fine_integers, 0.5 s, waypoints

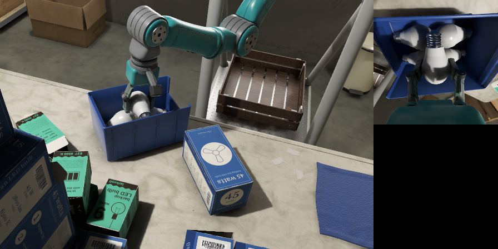R 890 -340 95, 2 -10 -99, 67 -73 9, 56. Camera 1585 -59 713, -73 -15 -67, -27 96 8
88950,-33980,9511,28343,11015,-217,5564

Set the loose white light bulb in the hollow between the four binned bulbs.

89288,-33980,8218,28809,11202,-506,4460
